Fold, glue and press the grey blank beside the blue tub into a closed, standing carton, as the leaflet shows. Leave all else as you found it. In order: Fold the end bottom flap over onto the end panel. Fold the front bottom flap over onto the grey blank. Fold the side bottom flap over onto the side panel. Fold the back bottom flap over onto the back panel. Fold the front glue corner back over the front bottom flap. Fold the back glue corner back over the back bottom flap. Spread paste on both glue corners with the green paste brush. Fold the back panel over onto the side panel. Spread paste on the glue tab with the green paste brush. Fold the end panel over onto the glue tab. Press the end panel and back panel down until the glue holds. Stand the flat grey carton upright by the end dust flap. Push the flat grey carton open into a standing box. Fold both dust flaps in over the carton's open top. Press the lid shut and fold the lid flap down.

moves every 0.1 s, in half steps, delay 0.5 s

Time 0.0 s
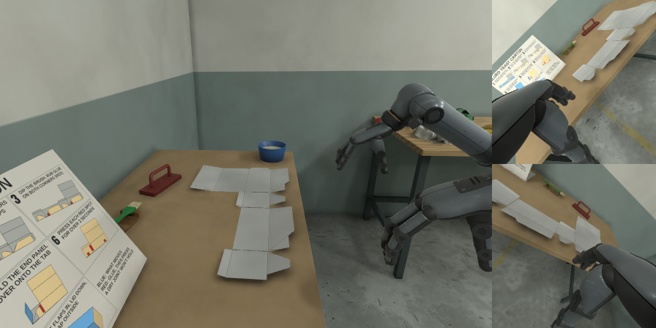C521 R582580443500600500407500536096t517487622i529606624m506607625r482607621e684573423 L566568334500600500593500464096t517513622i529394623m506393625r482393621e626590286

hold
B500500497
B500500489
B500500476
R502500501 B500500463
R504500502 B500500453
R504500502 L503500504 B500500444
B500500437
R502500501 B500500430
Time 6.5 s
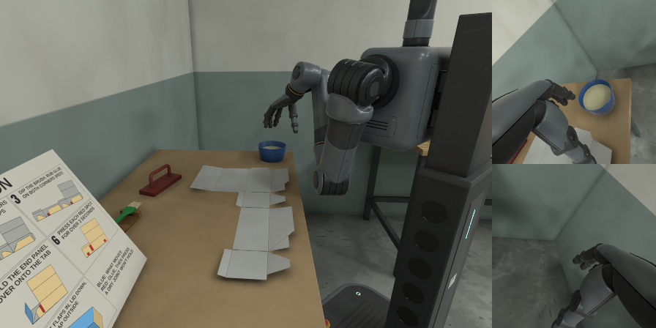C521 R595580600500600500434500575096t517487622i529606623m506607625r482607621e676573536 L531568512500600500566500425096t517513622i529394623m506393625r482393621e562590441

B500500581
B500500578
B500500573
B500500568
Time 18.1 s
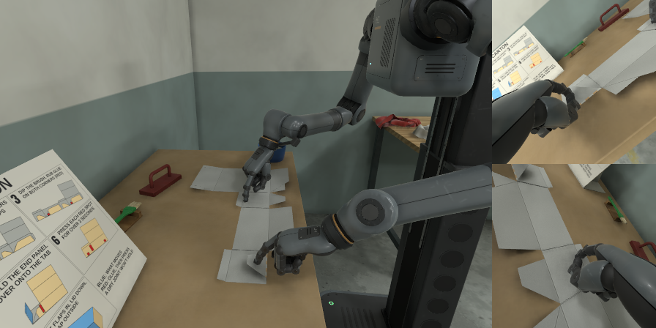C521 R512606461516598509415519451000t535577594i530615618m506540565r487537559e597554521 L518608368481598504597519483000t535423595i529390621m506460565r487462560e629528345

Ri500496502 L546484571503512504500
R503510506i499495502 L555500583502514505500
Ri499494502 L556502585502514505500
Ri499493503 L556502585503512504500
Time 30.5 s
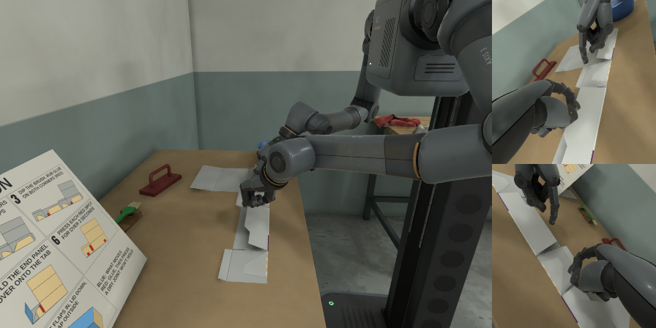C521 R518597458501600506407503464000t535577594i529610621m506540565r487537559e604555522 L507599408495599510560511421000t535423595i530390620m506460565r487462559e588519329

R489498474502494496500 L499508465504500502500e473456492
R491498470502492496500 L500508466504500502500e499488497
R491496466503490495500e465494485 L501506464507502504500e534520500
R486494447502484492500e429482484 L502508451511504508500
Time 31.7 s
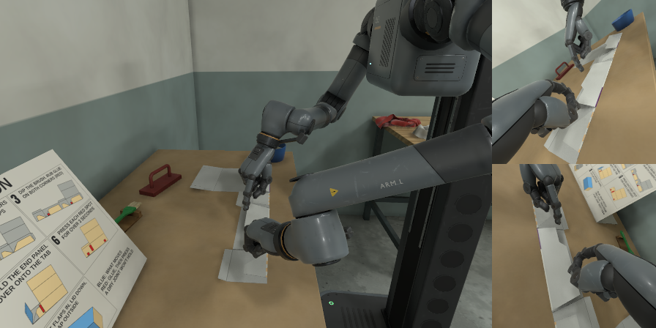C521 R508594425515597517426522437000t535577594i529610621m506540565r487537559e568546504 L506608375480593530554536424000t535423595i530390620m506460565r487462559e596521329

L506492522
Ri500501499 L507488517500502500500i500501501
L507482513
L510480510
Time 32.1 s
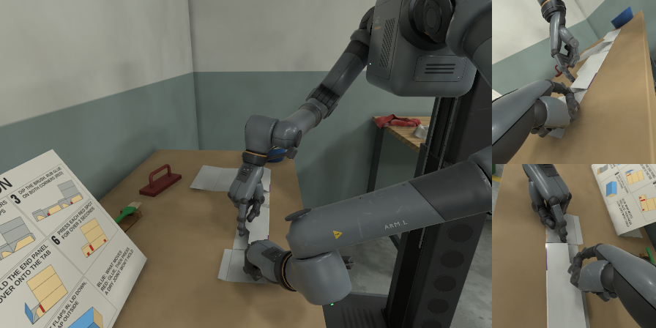C521 R505603414519596521435529430000t535577594i529610621m506540565r487537559e562541495 L506614376479592532554538425000t535423594i530389620m506460565r487462559e596524331

R501508503 L520482513i500500499
L524492518i500499499
L522504521
L518516521
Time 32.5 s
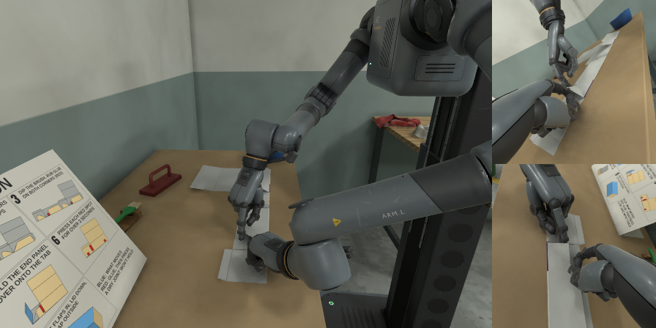C521 R505604414518596519434526429000t535577594i529609621m506540565r487537559e562541496 L507612379479593531553538424000t535423595i529390621m506460565r487462559e596522330

L510526519
L499528511
L487522500
L487514495
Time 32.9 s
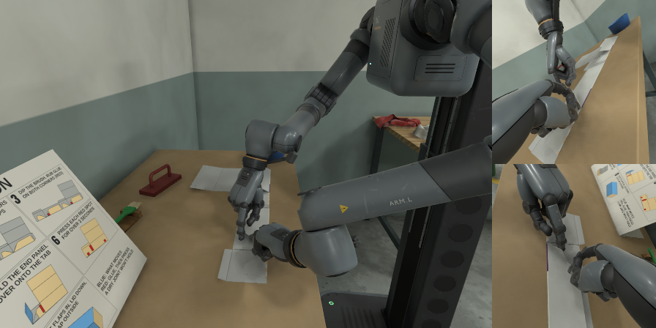C521 R505604414518597519434526429000t535577594i529609620m506540565r487537559e562541496 L512609383479593531553538424000t535423595i529390621m506460565r487462559e600519329

Ri500501500 L494508494i500502501
R499476502i500501500 L496476495498498499500
R499432502i500501500 L495434497i500504502
R498430499 L497434501
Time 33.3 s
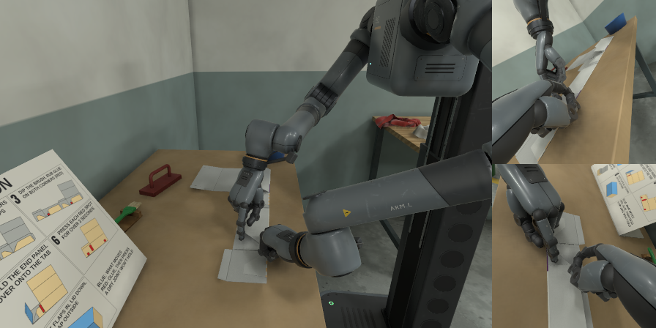C521 R505604414518597519434526429000t535577594i529609620m506540565r487537559e562541496 L514614386479593531553538424000t535423595i530390620m506460565r487462559e600522330

R503466504i500499500 L503468504
hold
Li500499500
hold
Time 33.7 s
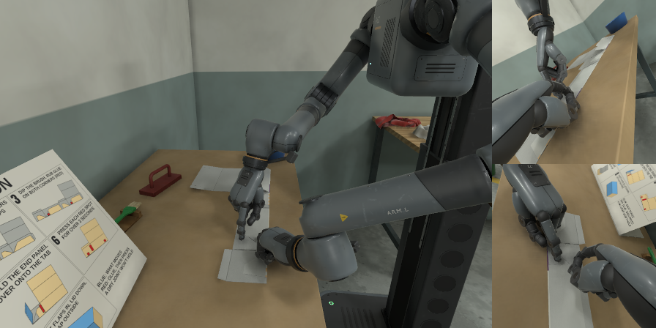C521 R505603415518596520434527430000t535577594i530611620m506540565r487537559e562541496 L512613385479592532553538424000t535423594i530389620m506460565r487462559e599522330

hold
R503500545 L498500538500506500500e474498497
R507500591 L496498578500512500500
R508502614 L493498596500516500500
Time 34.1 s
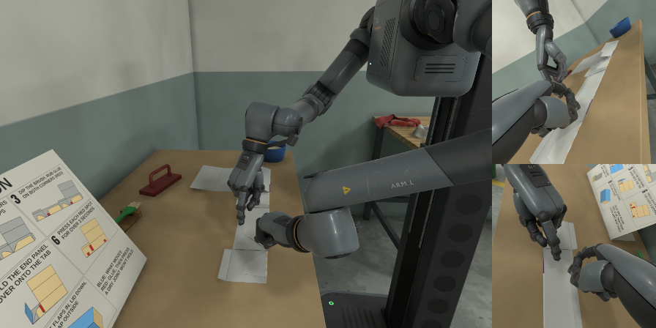C521 R505593415519596520434527430000t535577594i530610620m506540565r487537559e560540498 L512604386479593531553538424000t535423595i529391621m506460565r487462559e600515327

R508500614 L491498595500516500500
R509500612 L493498592500516500500
R510500610e534496587 L493498587500514500500e425502512
R510500608 L493498587500514500500e422502517
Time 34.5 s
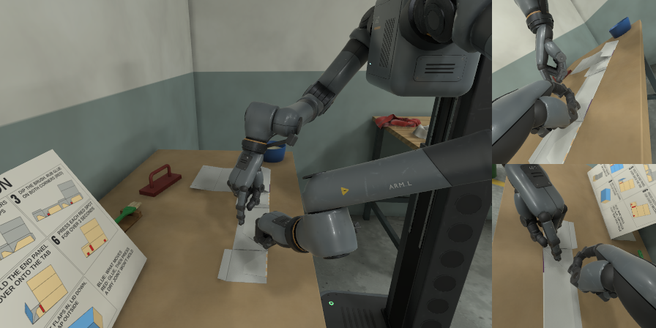C521 R505593420519596521434528430000t535577594i530610620m506540565r487537559e563542506 L511604390480593532551538423000t535423595i530390621m506460565r487462559e595515327

R509500610 L492498589500514500500e426506523
R509500610 L492498594500514500500
R509500610 L492498594502514501500
R509500610 L492502594502514501500
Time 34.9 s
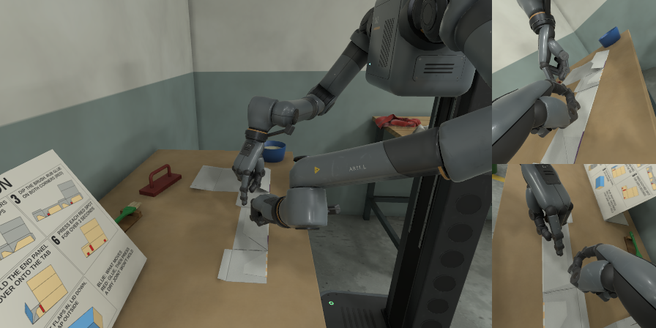C521 R507593442519596520434527430000t535577594i530610620m506540565r487537559e569544520 L510604409484593534543538418000t535423595i530390621m506460565r487462559e585517328

R510506603 L492510589500514500500
R508534582 L494540565499510502500
R503560557 L497564539
R502558526 L501550523500502500500
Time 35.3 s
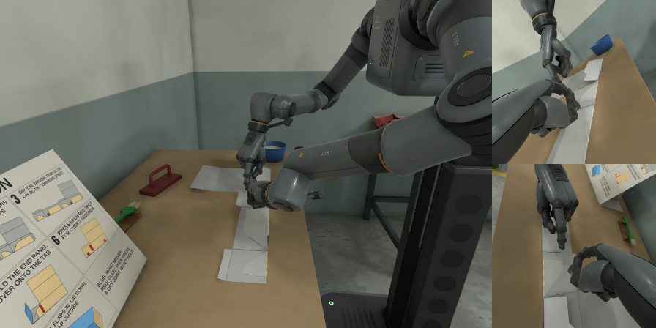C521 R509593468519596520434527430000t535577594i530610620m506540565r487537559e580540541 L508604432488593535532537413000t535423595i530390621m506460565r487462559e566521335

R501536507 L501516519e488510518
R501516498 L504496518i500499499e496506507
L507490520e506510506
L507484517i500500499
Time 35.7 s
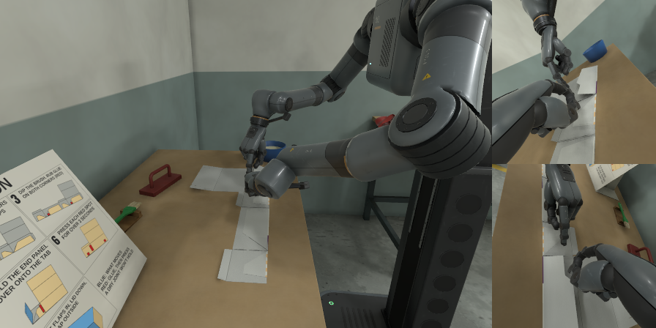C521 R511596486519596520434527430000t535577594i530610620m506540565r487537559e587537549 L507607447491593536525538411000t535423595i530390621m506460565r487462559e562529344

L507480513
L514482512i500501500
Ri500500501 L522484514502500501500
L523494520
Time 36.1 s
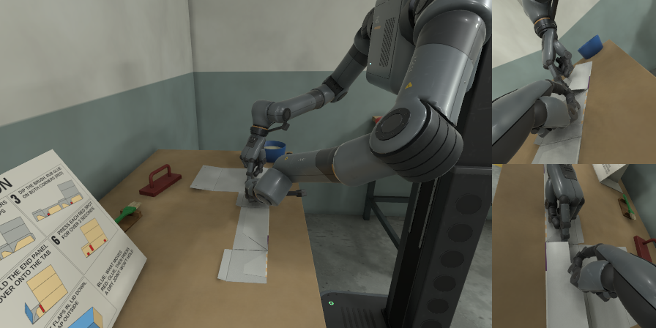C521 R511604489518596519434527430000t535577594i529609621m506540565r487537559e589538549 L508613453491593536524538410000t535423595i530390621m506460565r487462559e560533349

Ri500501500 L521506525
Ri500502499 L515520522
L508528518
Ri500502499 L496526507
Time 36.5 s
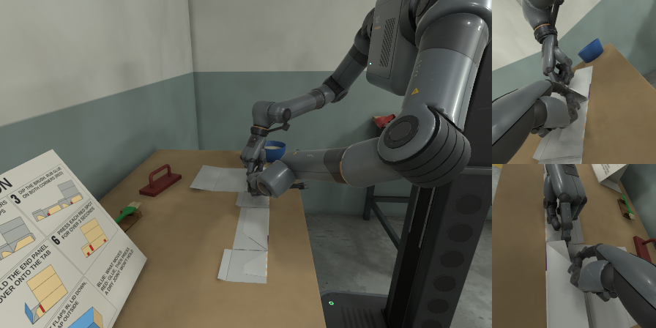C521 R511604489518597519434526430000t535577594i529609621m506540565r487537559e589538549 L511609456491593536524538410000t535423595i530390620m506460565r487462559e565536349

L486520497i500501501
Ri500502499 L486512492
R501502498 L494502494i500501501
R501480498i500502499 L497480496i500503501
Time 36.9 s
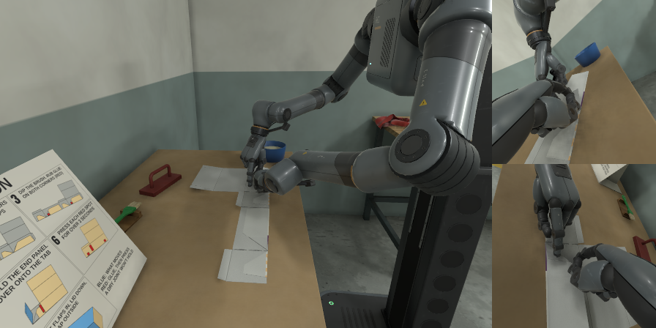C521 R511604490518597519434526430000t535577594i529609621m506540565r487537559e589538549 L515611460491592537524538411000t535423595i530390620m506460565r487462559e568540352

R501456498500500500500 L497458501496500498500
R501440503490500510500 L501444503487502495500
R506446506481500517500i500499501 L504442502474502493500i500499500
R508468507486500513500 L503444504470500493500
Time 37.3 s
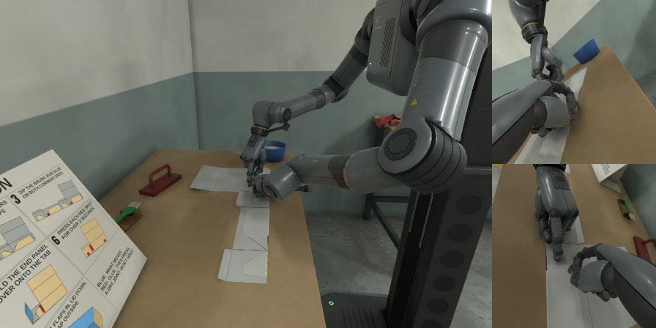C521 R511604490518597519434526430000t535577594i529609621m506540565r487537559e589538549 L513614461491592538524539411000t535423594i530388620m506460565r487462559e565539353

R503488504 L499448502470500493500
L496468500480500496500
R498502499500500500500 L496488500
hold
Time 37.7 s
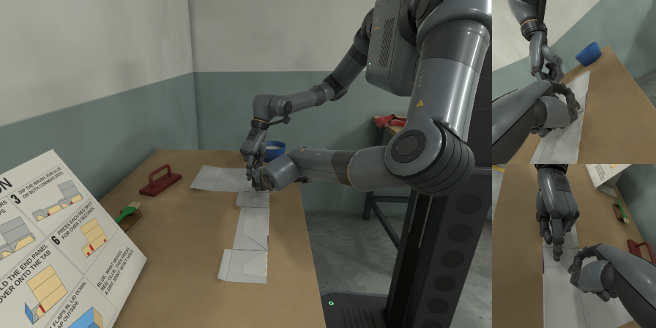C521 R511595489514598514433520429000t535577594i530611620m506540565r487537559e593535553 L513605460493595531524532408000t535423595i529391621m506460565r487462559e569540352

R503500499 L503500499
hold
hold
hold
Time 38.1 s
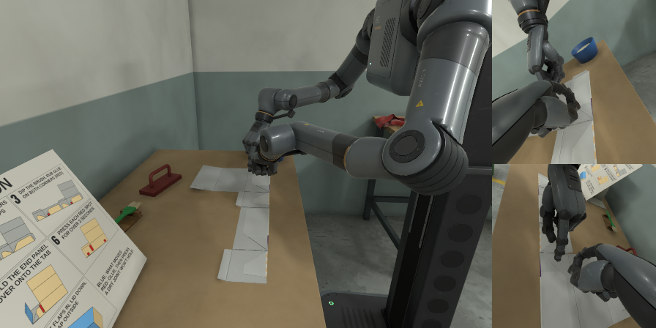C521 R511592490510599510432514428000t535577594i530610621m506540565r487537559e595535554 L513597459497599514525514404000t535423595i530390621m506460565r487462559e567541354

hold
hold
R500498500
hold
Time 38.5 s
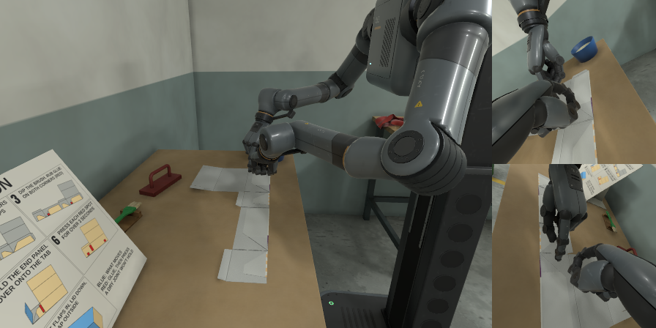C521 R512592490509599510432514428000t535577594i530610621m506540565r487537559e595535554 L513597459496599514525514404000t535423595i530390621m506460565r487462559e567540354

Re498506504 Le503510499
Re496512507 Le502518496
R500498500e496518507 L500498500e498522495
Re496520507 Le497522494
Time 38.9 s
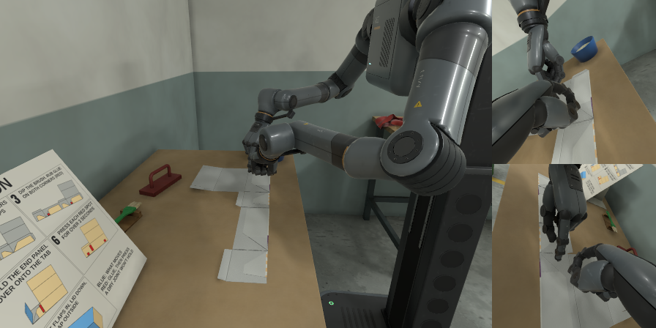C521 R512593490509599510432514428000t535577594i530610621m506540565r487537559e595535554 L513597459497599514525514404000t535423595i530390621m506460565r487462559e567540354

Re495524509 Le494526494
R500498500e493528508 Le492530493
Re493530508 Le492532493
Re493530508 Le492532493
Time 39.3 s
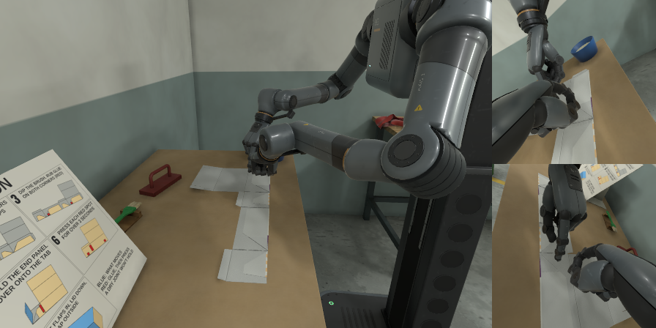C521 R512593490510599510432514428000t535577594i530610621m506540565r487537559e595537555 L513597459497599514525514404000t535423595i530390621m506460565r487462559e567544353

Re492530507 Le489532494
Re491530509 Le489532494
Re492528507 L500500500e490530497
R500500500e493526505 L500502500e490528497
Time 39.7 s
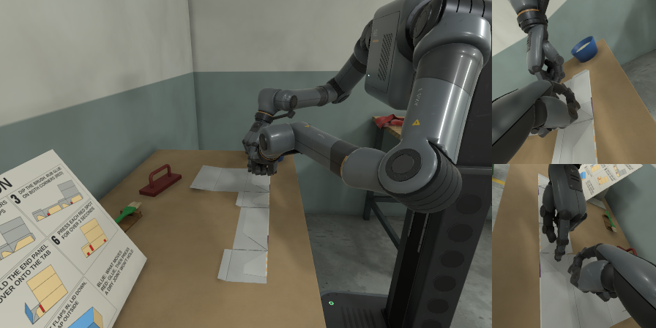C521 R512592490509599510432514428000t535577594i530610621m506540565r487537559e594541557 L513597459496599514525514404000t535423595i530390621m506460565r487462559e566548352

Re493522505 Le492524498
R500502500e494518503 Le492520498
Re495514502 L500500500
L500502500
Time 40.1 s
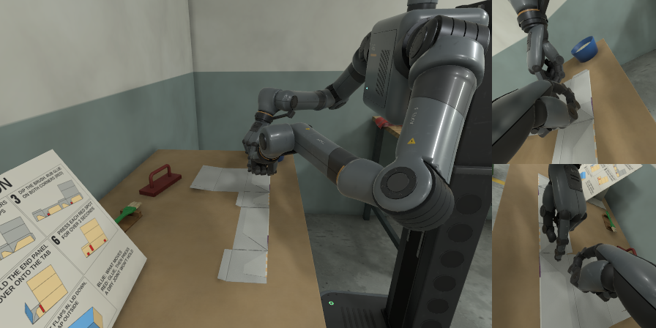C521 R512592490509599510432514428000t535577594i530610621m506540565r487537559e592549559 L513597459496599514525515404000t535423595i530390621m506460565r487462559e563557351

hold
hold
hold
hold
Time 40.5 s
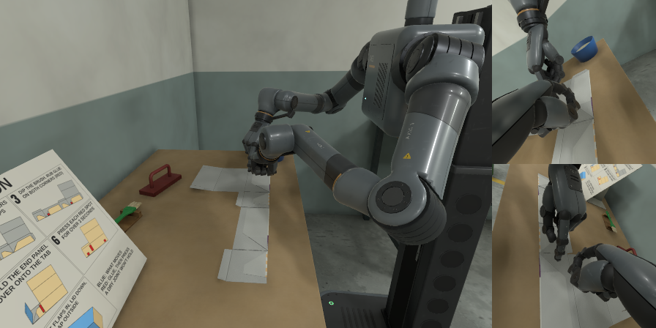C521 R512592490509599510432514428000t535577594i530610621m506540565r487537559e591553559 L513597459496599514525514404000t535423595i530390621m506460565r487462559e562561350

Lt500506507i500501500m500501504
Lt497528523i500502501m500499523r500500501
Lt491556531i500504503m500473552r500499504
Lt483578520m500440553r500498506
Lt485560507m500442535r500498506
Lt490538496m500462509r500498504
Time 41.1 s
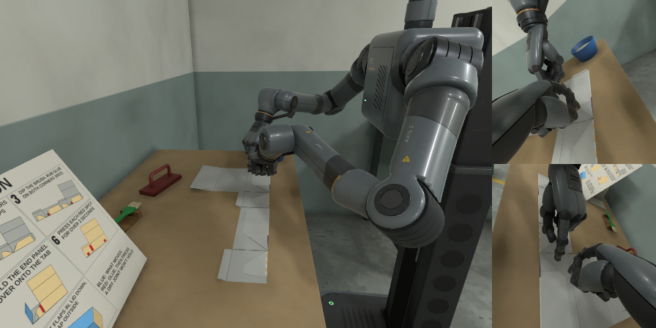C521 R511592490509599510432514428000t535577594i530610621m506540565r487537559e591553559 L513597459497599514525514404000t535423595i530390621m506460565r487462559e562561350

Lt496516496m500481500
Lt498508498
Lt499504499
hold
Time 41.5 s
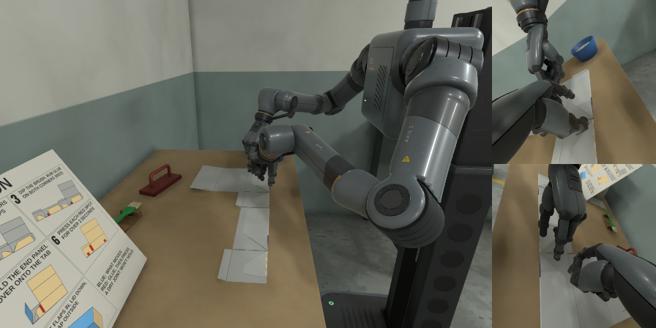C521 R512592490509599510432514428000t535577594i530610621m506540565r487537559e591553559 L513597459497599514525514404061t524486627i529393623m506423622r487461564e562561350

Lm500499500
hold
hold
hold
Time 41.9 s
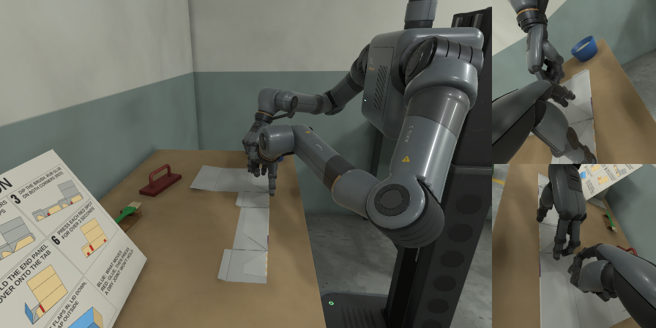C521 R512592490510599510432514428000t535577594i530610621m506540565r487537559e591553559 L513597459497599514525514404096t518511622i529394623m506395625r487460567e562561350

R503494540498508504500 L500478500t500491502i499507501m500503500
R504488580498518508500 L492460498500498500500t500485502i499512501m500508500
R508486598498522508500 L462468486498488499500t500483502i499514501m500512500
R508486598496522507500 L428488474496478498500t500488500i499512500m500512500
R505488596496522507500 L406498464497472496500t500490500i499512500m500512500
R500488591498520508500 L405500462497470496500t500489500i499511500m500512500
R502488592498520508500 L406498460496470498500t500486500i499512500m500512500
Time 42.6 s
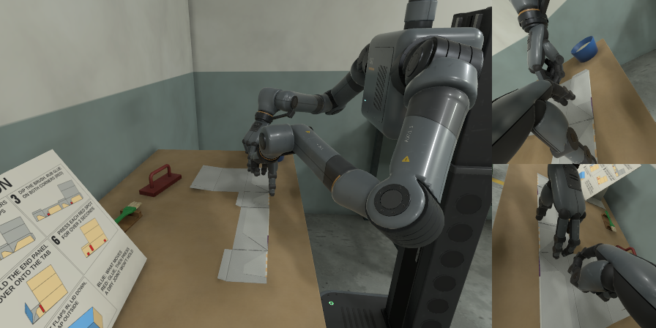C521 R511592493509599509430513429000t535577594i530610621m506540565r487537559e593552561 L513595459497599514526515404096t517511622i529396624m506394625r487460567e562561350

R504486593496522507500e554482505 L406498463496470498500t500488500i499512500m500512500
R503486595496522507500 L406498464496470498500t500491500i499511500m500512500
R501488594498522508500 L406498464496470498500t500498500i499505500m500511500
R502488592499522506500 L405498462496470500500t499498500i500503500m500505500
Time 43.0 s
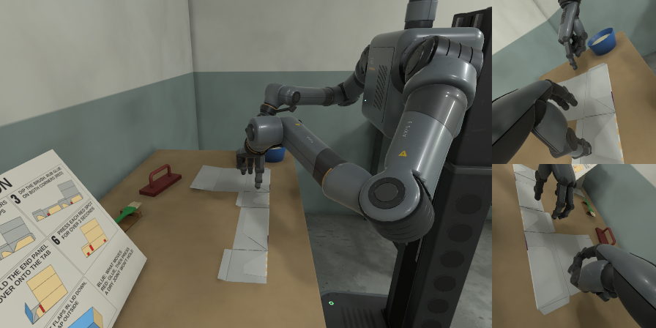C521 R513589516503600505418506443000t535577594i530610621m506540565r487537559e612543568 L497591453497599512541512410063t517492624i527415625m506410625r487460567e557558351

R502488592499522506500 L405498462496470500500t500500499m500501500
R500486591498522508500 L406498463496470498500t500492498i500505499m500503499r500500499
R500488591496522507500 L406498463496470498500t500498500i500501500m500502500r500500499
R500488591496522507500 L406498463496470500500t500495499i500503499m500503499
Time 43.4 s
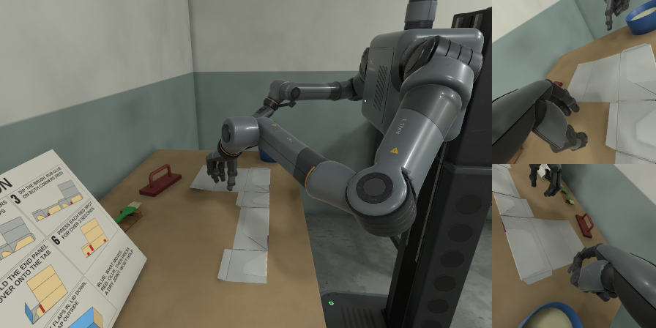C521 R513586536498600502410499457000t535577594i530610621m506540565r487537559e623540568 L477590445497600509560509421035t517478624i526429625m506425625r487460567e551557355

R500488591498522508500 L406496464496472500500t501490498i500505499m500506498r500500497
R500486591498522508500 L404496463496470500500t500501500i500498500m500500501r500500501
R499488590498522508500 L405496462496470500500m500499501r500500501
R497488589498522508500 L405498462496470500500m500497501
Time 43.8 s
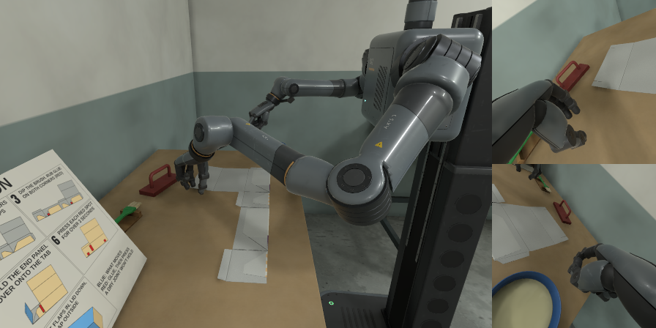C521 R513583556493600501404493472000t535577594i530610621m506540565r487537559e629539567 L457590437498600506577506436027t517475623i525433624m506430624r487460567e543555361

R496488582498520508500 L405498462497470501500
R497492551 L408498464497472501500
R499496518499504502500 L414498466496474500500
L443496476496482500500e464446558
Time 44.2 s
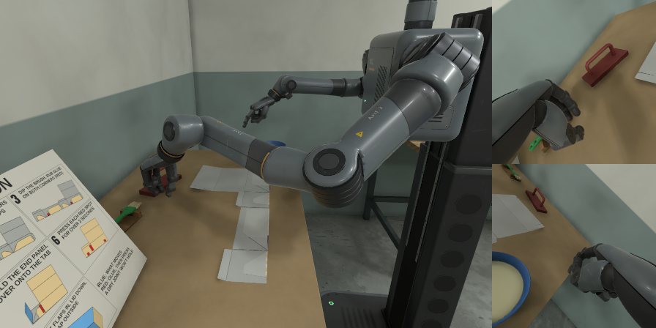C521 R513580576487599500402487488000t535577594i530610621m506540565r487537559e631540566 L437590429499600503589502454020t517470622i525434624m506433624r487460566e534550370

L476496489
L496498495499498502500
hold
hold
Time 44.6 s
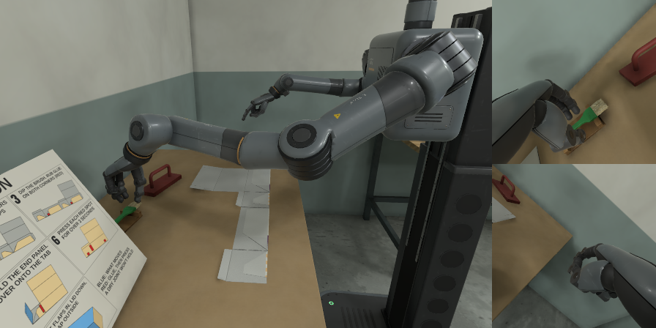C521 R512578589483598500402483499000t535577594i530610621m506540565r487537559e630540566 L420590423500600502596500471027t517475623i526431624m506431624r487460566e527543381

L500500500
L503510499
L505532498
L507554499
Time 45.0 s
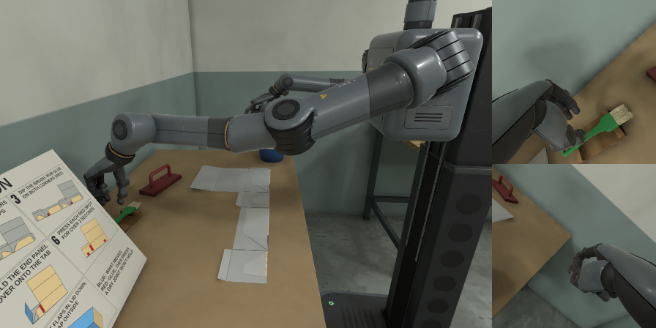C521 R513578590482598500402482500000t535577594i530610621m506540565r487537559e630540566 L412589420501600500598499479027t517475623i526431624m506431624r487460566e522536389

R502500501 L504564500500502500500
L503562499
R500500500 L500548500
L500536500
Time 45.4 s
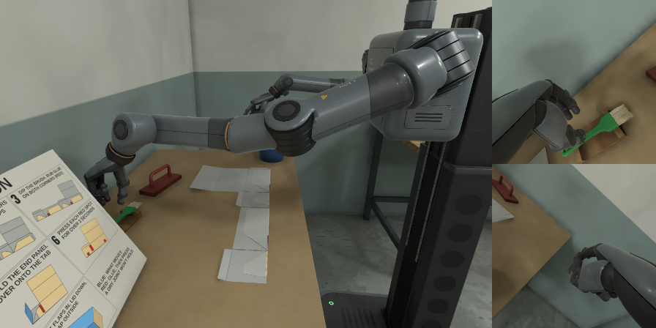C521 R512578590483598500402483500000t535577594i530610621m506540565r487537559e630540566 L412590420501600500598499479027t517475623i526431624m506431624r487460566e522536388

L500518500
hold
L501520498500500500500t500500501
Li500499501
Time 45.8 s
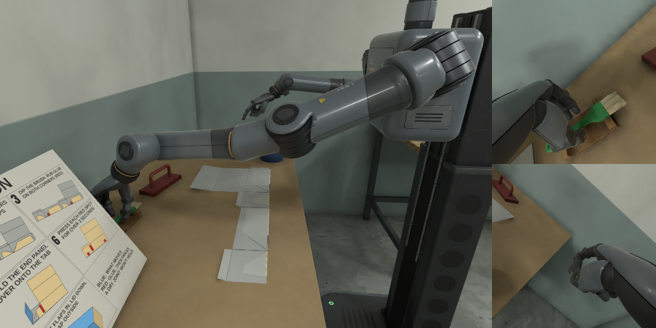C521 R513578590483598500402483500000t535577594i530610621m506540565r487537559e630540566 L413604420501600500598499478027t517475623i526431624m506431624r487460566e523538396

hold
L501520498
L503514499t501496500i500504500m500504500
L507500499t501495500i499506500m500505500
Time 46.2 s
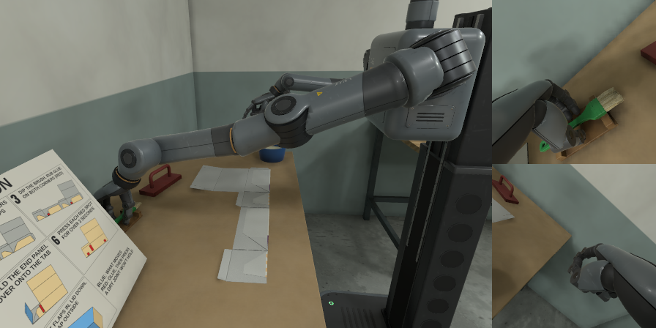C521 R513578590482598500402482500000t535577594i530610621m506540565r487537559e630540566 L413605420500600500598500478028t517476623i526431624m506431624r487460566e522536400

L510488499t501495500
L505486498t500495500i499507500m500505500
R500498500 L503490499t500496500i499506500m500505500
Lt500496500i499506500m500505500
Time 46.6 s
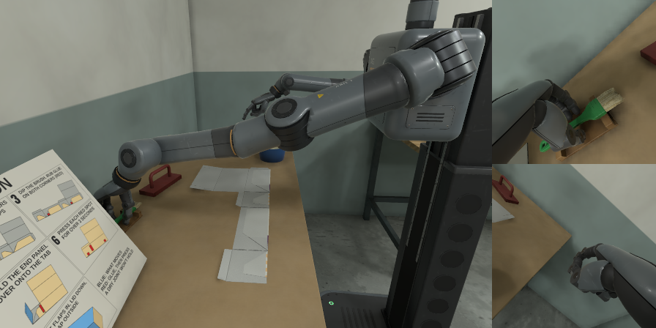C521 R513578590482598500402482500000t535577594i530610621m506540565r487537559e630540566 L413605420500600500598500478027t516475624i526431625m506431624r487460566e523538397

Lt500495500i499507499m500505500
Lt500500499i500502499m500505500
R501500498 L501496498t501494498i500504499m500502499
L501486498t502485495i499507497m500504497r500500497
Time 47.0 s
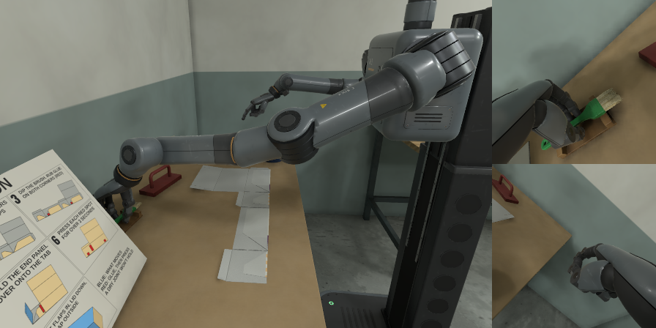C521 R513578589483598500402483500000t535577594i530610621m506540565r487537559e630540566 L414603420500600500598500478015t517469624i525438625m506437625r487460566e524541391

L500464500t502478493i499510497m500507496
L499430502i499511496r500500497
L509420512499504502500m500508496r500500497
L532444545495518509500r500500497
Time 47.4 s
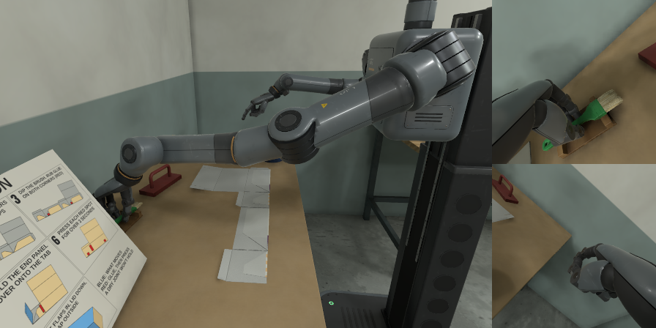C521 R512578590483598500402483500000t535577594i530610621m506540565r487537559e630540566 L414602420500600500598500478010t517469624i524442625m506442625r487460566e524541390

L551478573491528513500r500500497
L558490586489532517500e523530470
R501500503 L560490590490534518500r500499497
L561490588491534516500
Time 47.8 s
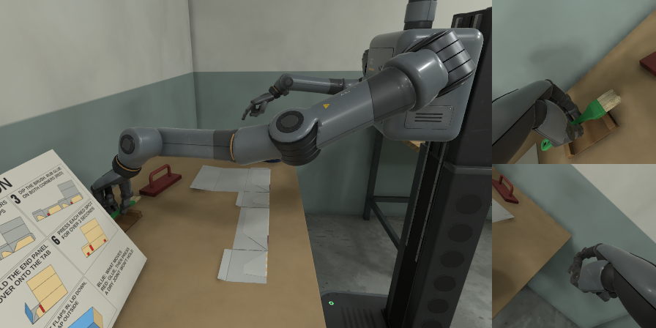C521 R512578590483598500402483500000t535577594i530610621m506540565r487537559e630540566 L414592420500600500598500478008t516466623i524442625m506441624r487460563e524540385

L562488591491534516500
R499500497 L563488589490532518500r500499498
L563488589490532518500
L565486590491532516500
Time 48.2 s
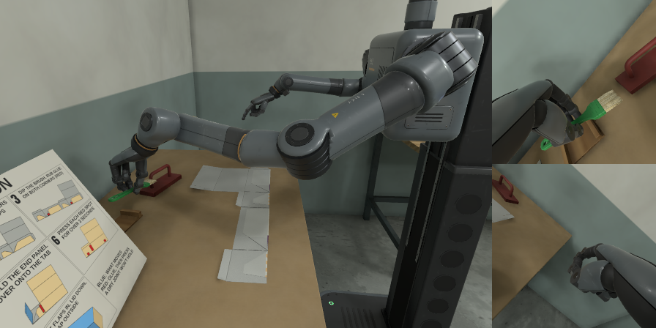C521 R513578590483598500402483500000t535577594i530610621m506540565r487537559e630541566 L424586435488599494591509459007t516466623i524442625m506441624r487460560e529547378

L565486590491532516500
L566488588490532518500
L567488591490532518500e497500519
L566486588491532516500
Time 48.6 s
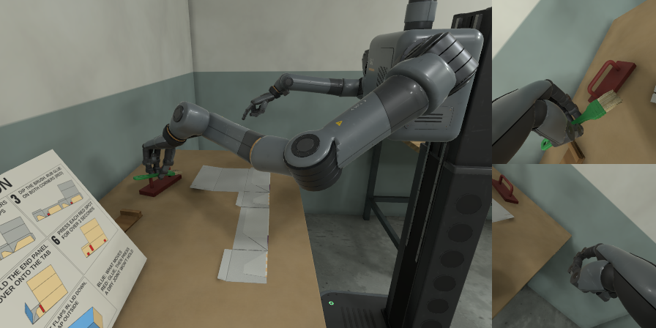C521 R513578590483598500402483500000t535577594i530610621m506540565r487537559e630541566 L437583453473596492577516438007t516466623i524442625m506441624r487458557e532551378

L567486587491532516500
L568488587491530516500
L567488587491530516500
L568488585491530516500
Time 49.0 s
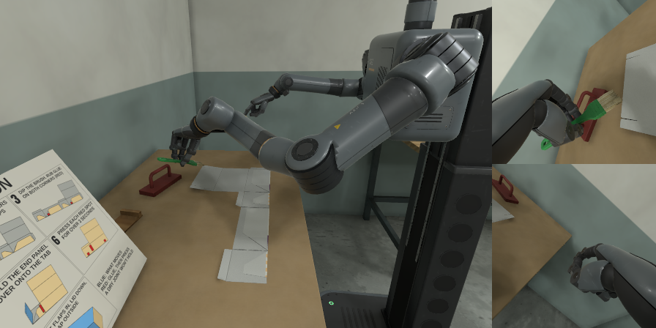C521 R512578590483598500402483500000t535577594i530610621m506540565r487537559e630540566 L451580473458591493557520420007t516466623i524442625m506441624r486458556e532552381

L569488583491530516500
L570488584494528515500
L570488584494528515500
L570490581491528516500e491484550
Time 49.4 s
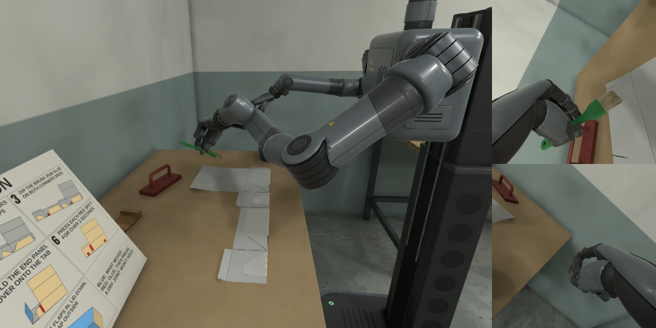C521 R512578590483598500402483500000t535577594i530610621m506540565r487537559e630540566 L465576492446584498535520408007t516466623i524442625m506441624r486458556e531552388

L571490582491530516500e492480553
L571490582492530514500e497480555
L571490580492528514500e501482557
L573492579491528516500e502480558
